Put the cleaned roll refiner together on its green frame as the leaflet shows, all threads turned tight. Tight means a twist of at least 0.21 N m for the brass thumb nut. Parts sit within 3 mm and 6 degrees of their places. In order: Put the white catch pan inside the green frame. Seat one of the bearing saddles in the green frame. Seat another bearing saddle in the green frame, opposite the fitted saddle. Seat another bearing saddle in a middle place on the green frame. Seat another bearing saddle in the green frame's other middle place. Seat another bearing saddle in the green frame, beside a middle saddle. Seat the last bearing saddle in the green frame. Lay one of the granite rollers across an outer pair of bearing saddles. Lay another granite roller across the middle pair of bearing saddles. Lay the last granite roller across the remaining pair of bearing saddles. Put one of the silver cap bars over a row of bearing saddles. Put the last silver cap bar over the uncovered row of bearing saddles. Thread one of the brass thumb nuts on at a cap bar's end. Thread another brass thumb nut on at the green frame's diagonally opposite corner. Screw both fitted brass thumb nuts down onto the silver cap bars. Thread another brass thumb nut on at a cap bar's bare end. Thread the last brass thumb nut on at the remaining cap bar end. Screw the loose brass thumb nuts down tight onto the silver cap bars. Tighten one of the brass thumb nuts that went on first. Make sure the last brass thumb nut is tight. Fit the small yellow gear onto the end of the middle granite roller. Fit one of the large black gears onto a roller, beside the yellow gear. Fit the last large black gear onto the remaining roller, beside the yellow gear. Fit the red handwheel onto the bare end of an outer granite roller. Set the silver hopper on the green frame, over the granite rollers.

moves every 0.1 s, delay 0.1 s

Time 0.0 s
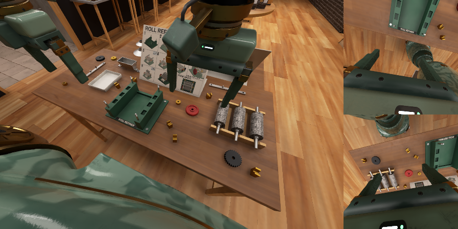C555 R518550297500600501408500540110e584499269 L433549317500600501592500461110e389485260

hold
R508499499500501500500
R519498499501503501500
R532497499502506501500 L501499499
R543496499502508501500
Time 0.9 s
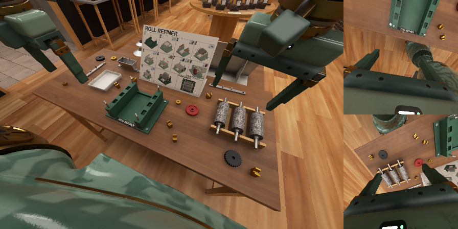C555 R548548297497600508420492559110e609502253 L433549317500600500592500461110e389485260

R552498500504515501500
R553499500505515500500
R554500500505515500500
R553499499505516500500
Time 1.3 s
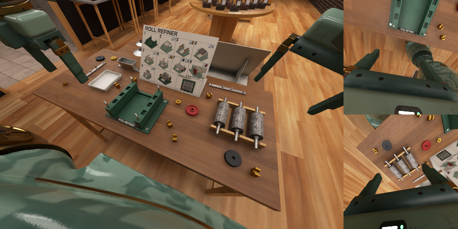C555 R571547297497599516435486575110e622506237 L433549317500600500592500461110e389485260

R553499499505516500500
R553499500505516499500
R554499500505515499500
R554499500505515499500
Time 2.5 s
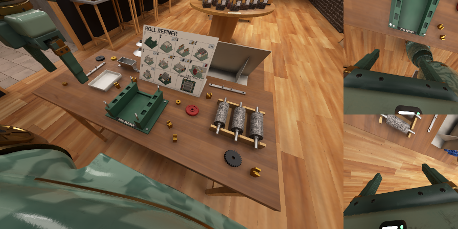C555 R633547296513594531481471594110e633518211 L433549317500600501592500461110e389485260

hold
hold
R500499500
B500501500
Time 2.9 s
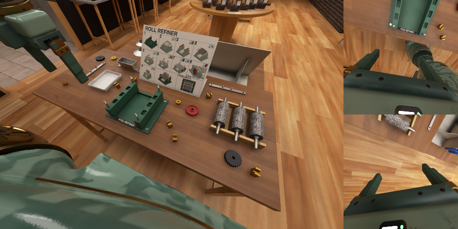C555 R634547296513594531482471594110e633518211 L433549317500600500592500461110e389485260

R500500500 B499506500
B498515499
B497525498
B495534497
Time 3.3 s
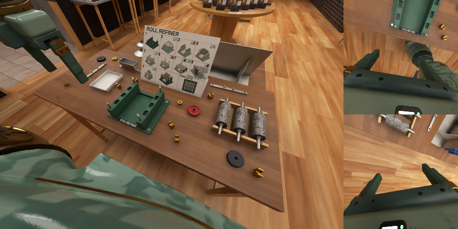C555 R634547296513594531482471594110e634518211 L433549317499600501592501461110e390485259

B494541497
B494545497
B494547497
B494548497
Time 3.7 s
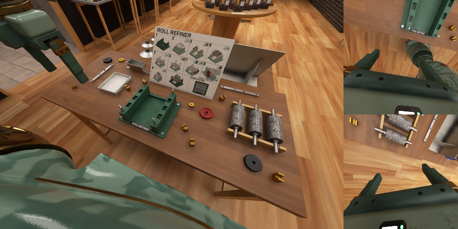C555 R634547296513594531482471594110e635518210 L433549317500600501592501461110e392485259

B494546497
B494542497
B495536497
B496528498
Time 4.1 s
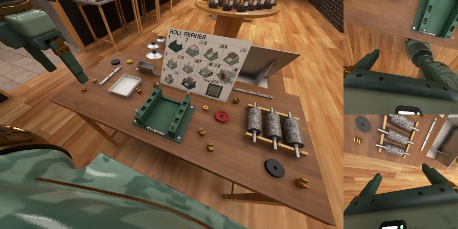C555 R634547296514594531482471594110e633518211 L433549317500600500592500461110e390485260

B497518499
B499508499
hold
hold
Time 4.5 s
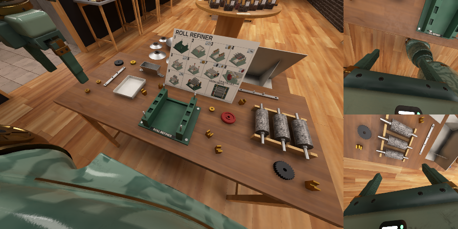C555 R634547296514594531482471594110e633518211 L433549317500600500592500461110e390485260

hold
hold
hold
hold
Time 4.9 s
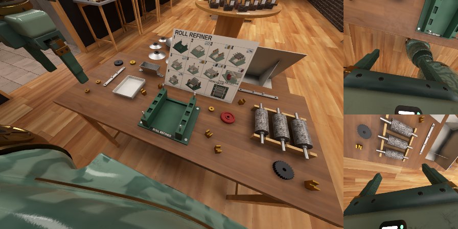C555 R634547296513594531482471594110e633518211 L433549317500600500592500461110e389485260

L499509505502505498500e487516508
L497519512504510495500e476531513
L495522520507515492500e473541513
L496521525510520492500e473547511
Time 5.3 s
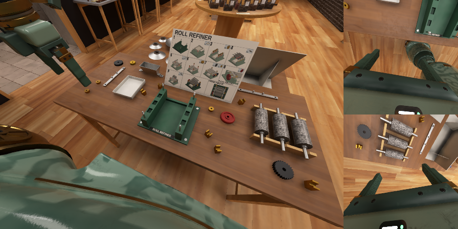C555 R634547296513594531482471594110e633518211 L432555321505600504587498451110e384492263

L494527528509530496500
L491534530507538502500
L488540531504542506500
L487541530501543508500
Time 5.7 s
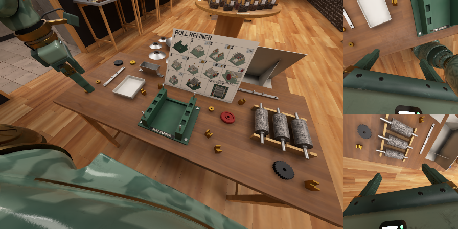C555 R634547296513594531482471594110e633518211 L428570335512599509547502412110e374517275

L488539529500543509500
L489536530499542509500
L492531530498537508500
L496526530499530506500
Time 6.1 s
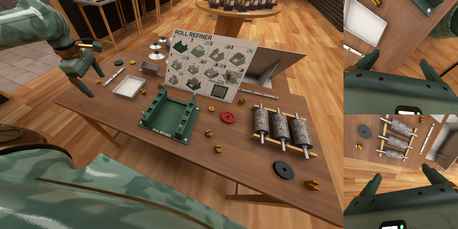C555 R634547296513594531482471594110e633518211 L424585346505600502493502400110e376529287

L500522530500521504500
L503520531500514503500
L508522534500507502500e523533526
L512525535501502501500
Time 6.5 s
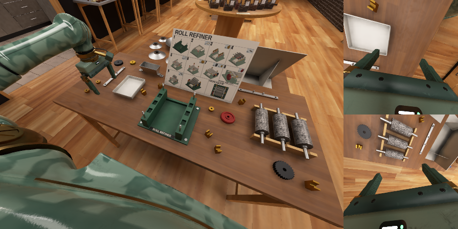C555 R634547296513594531482471594110e633518211 L426597362500600499464499407110e386550303

L512521529
L509515520
L505508512
L502504505
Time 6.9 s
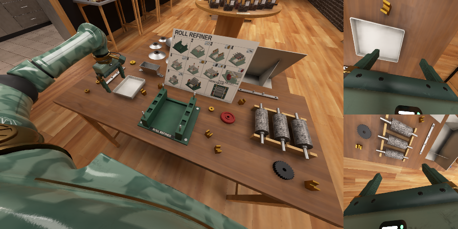C555 R634547296513594531482471594110e633518211 L430604371500600499464500407110e393557309

L500502502
hold
hold
hold
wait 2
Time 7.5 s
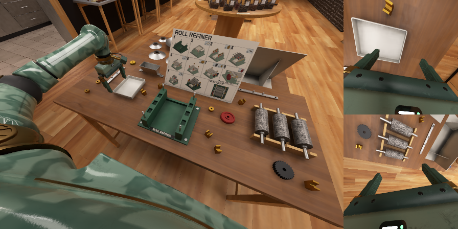C555 R634547296513594531482471594110e633518211 L430605372500600500464500407110e395559310

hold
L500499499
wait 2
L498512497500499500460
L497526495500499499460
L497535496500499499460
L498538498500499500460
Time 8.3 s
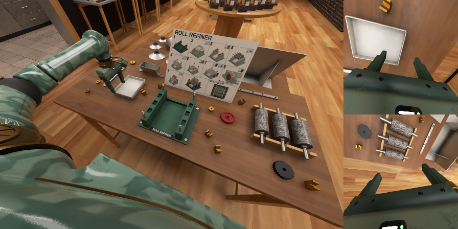C555 R634547296513594531482471594110e633518211 L429612370500600500465500406056e394562308

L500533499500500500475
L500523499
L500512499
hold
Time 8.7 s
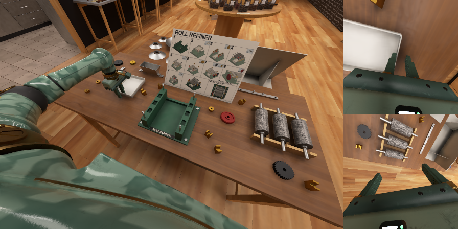C555 R634547296513594531482471594110e633518211 L429624370500600500466500406025e395566307

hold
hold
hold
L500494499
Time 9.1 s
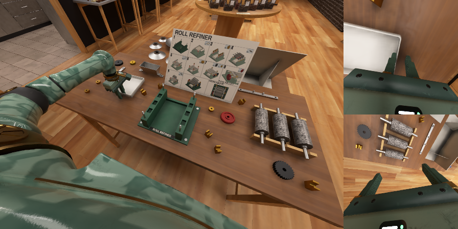C555 R634547296513594531482471594110e633518211 L429625370500600500466500406025e395566307

L500487499
L500480499
L499477500
L498482504
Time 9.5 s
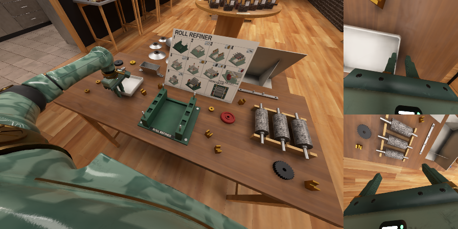C555 R634547296513594531482471594110e633518211 L429619370500600500466500406025e394563307

L497489508500499500500
L497496508
L497499506
L499500502500500501500
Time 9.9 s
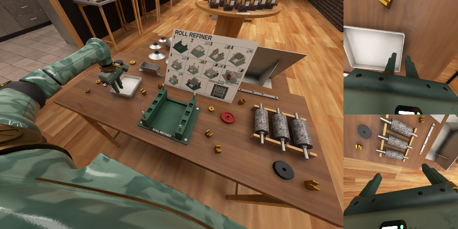C555 R634547296513594531482471594110e633518211 L428615373500600500467500406025e395563309

L500500500
L500500500
hold
hold
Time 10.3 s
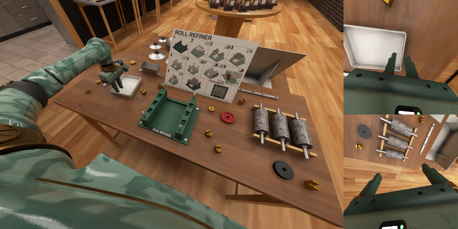C555 R634547296513594531482471594110e633518211 L428616373499600500467500406025e396563309

hold
L498504498500495500500
L496510496500491499500
L495515496500492499500
L497517497500495500500
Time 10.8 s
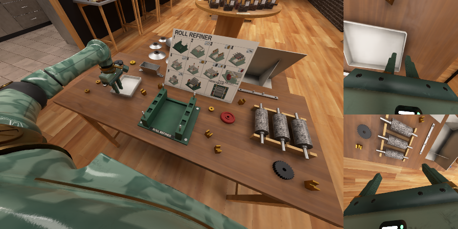C555 R634547296513594531482471594110e633518211 L427618373500600500473500404025e395563308

L499517498
L500514499500499500500
L500508499
hold
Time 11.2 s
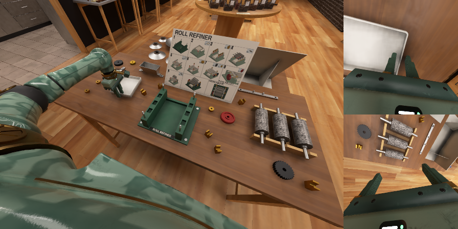C555 R634547296513594531482471594110e633518211 L426625372500600499478499402025e395566307

hold
hold
L499499500500500500475
hold
L500499500
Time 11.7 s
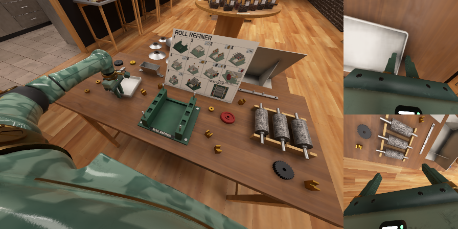C555 R634547296513594531482471594110e633518211 L426626372500600499478500402014e395566307

hold
L500496500
L500489500
L500482499
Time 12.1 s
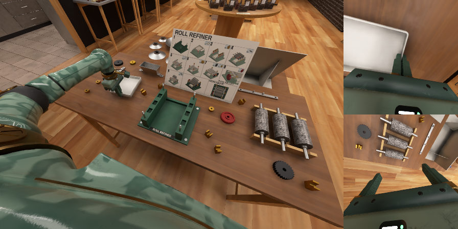C555 R634547296513594531482471594110e633518211 L426625372500600499478499402003e395566307

L500478499
L500481500
hold
hold
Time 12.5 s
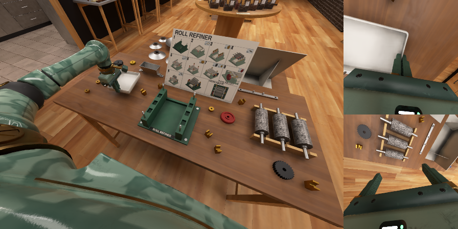C555 R634547296513594531482471594110e633518211 L426617372500600499478499402003e394562308

L500499499
hold
L500499500501500500500
hold
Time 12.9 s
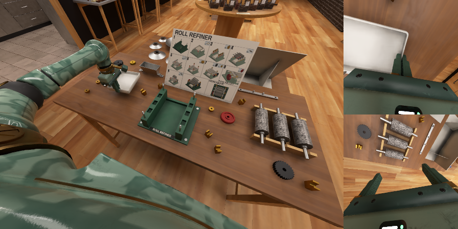C555 R634547296513594531482471594110e633518211 L426617372500600499478499402003e394562308

hold
L500487499
L499473499500501500500
L499461499
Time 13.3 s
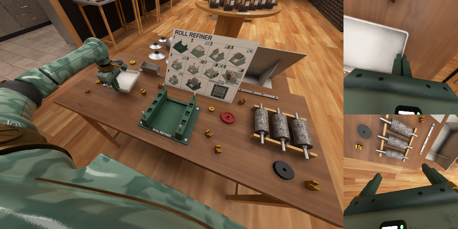C555 R634547296513594531482471594110e633518211 L426611372500600500477500403003e393560308

L501454499500502500500
L505451495
L511452489500502500500
L521461481500503500500
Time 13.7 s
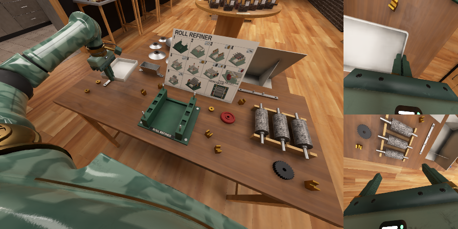C555 R634547296513594531482471594110e633518211 L427593370500600500476500403003e392554309

L531473473500503500500
L537486468500502500500
L540495465500502499500
L541500465499503499500
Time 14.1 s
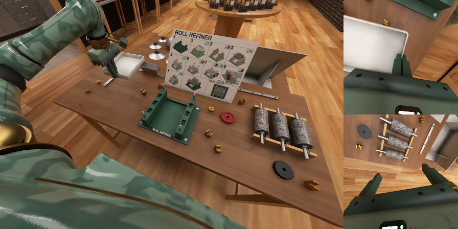C555 R634547296513594531482471594110e633518211 L441583359499600501472501404003e392548310

L541500465499503499500
L542500465500503499500
L542500464500503499500
L541500464e521505516
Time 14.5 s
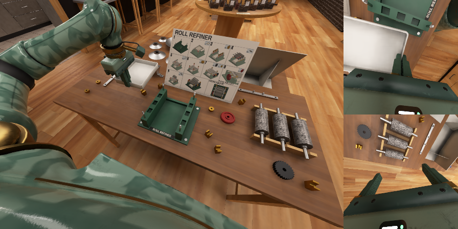C555 R634547296513594531482471594110e633518211 L459583344500600501468501405003e396549313

L541500465499502499500e525505518
L541500465499503500500e530502520
L541502465500503500500e534502520
L540509466500503499500
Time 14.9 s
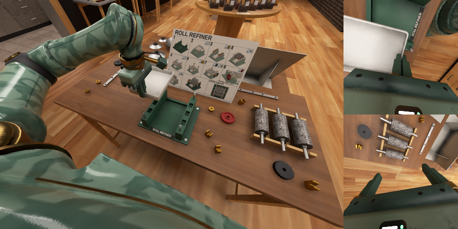C555 R634547296513594531482471594110e633518211 L477584329500600500464500407003e407550321

L536518469
L527529477500502499500
L518537484500502499500
L509535492e507533493
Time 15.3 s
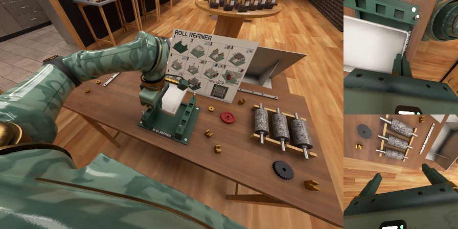C555 R634547296513594531482471594110e633518211 L491594318500600500461500408003e421555327

L503526497
L500515499500500499500
L500507500
L500503500
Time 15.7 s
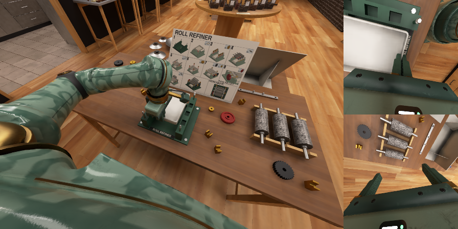C555 R634547296513594531482471594110e633518211 L492604316501600500461500408003e423565324

hold
hold
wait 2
L500501500
L501503500500499501500
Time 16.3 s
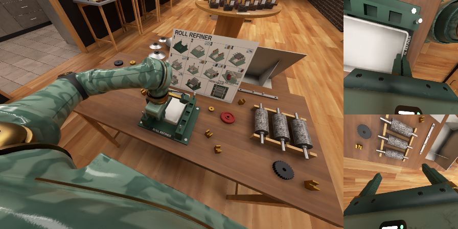C555 R634547296513594531482471594110e633518211 L493604317501600500461500408003e422566324

L502503499
L501503499
L500506500
L500509500
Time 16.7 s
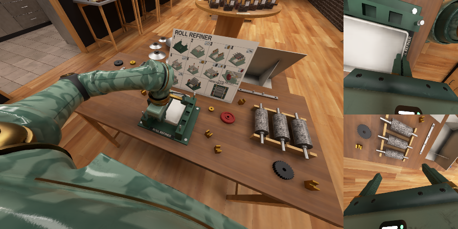C555 R634547296513594531482471594110e633518211 L493606316500600500461500408003e423567324

L500516500
L500522499
L500526499
L500527499e498524486
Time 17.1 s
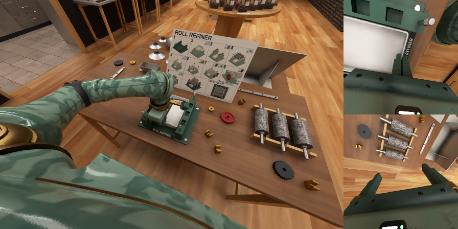C555 R634547296513594531482471594110e633518211 L493615316500600500461499408003e423572321

L500522500
L500514500
L500506499
hold
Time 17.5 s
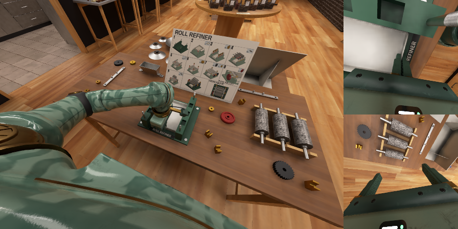C555 R634547296513594531482471594110e633518211 L493623316500600500461500408003e422580317

hold
hold
L499500500500500500517
hold
hold
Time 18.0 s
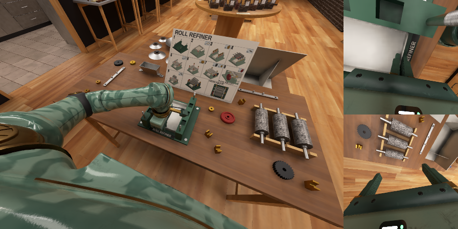C555 R634547296513594531482471594110e633518211 L493623316500600500461499408019e422580316

hold
L500496500
L500491500
L501485500500499500500
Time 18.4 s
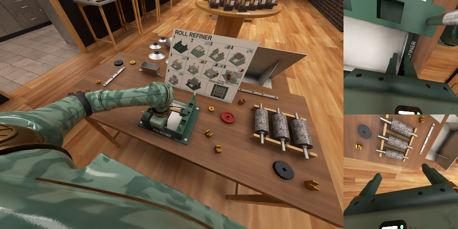C555 R634547296513594531482471594110e633518211 L493622316500600500461500408020e422579317

L502480500
L510476503500495500500
L522473509500489500500
L534474513500483500500
